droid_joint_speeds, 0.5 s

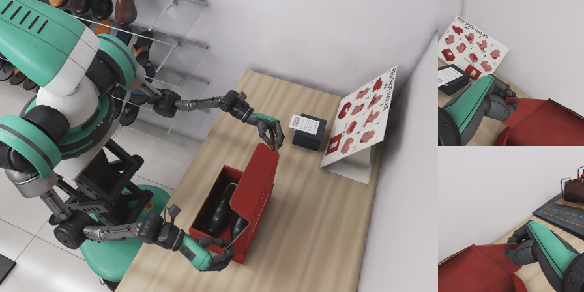R joints 30 12 -6 106 12 -56 77, 660 -169 1023, 62 66 -43, 74 -67 2, 0, tips 15 39 124, 21 51 124, 5 54 125, -12 58 121, -28 53 110. L joints 29 19 -3 104 22 -54 74, 660 219 1022, 61 -67 -42, -74 -67 -1, 0, tips 16 -38 123, 24 -49 124, 3 -53 125, -12 -56 122, -28 -51 109. Torso joints 252. Base. Camera 774 -506 1952, -25 55 -80, 91 42 1

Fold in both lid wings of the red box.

[-0.08, -0.06, -0.46, 0.23, -1.09, -0.41, 0.97, 1.00, 0.000, 0.000, 0.000, 0.000, -0.002, 0.000, 0.000, 0.000, 0.000, 0.000, 0.000, 0.000, 0.001, 0.000, -0.002, -0.16, -0.24, -0.31, 0.32, -1.16, -0.34, 0.83, 1.00, 0.000, -0.002, -0.001, -0.001, 0.002, -0.001, 0.000, 0.000, 0.000, 0.000, 0.000, 0.000, 0.000, 0.000, 0.000, 0.001, 0.000, 0.000, 0.000]
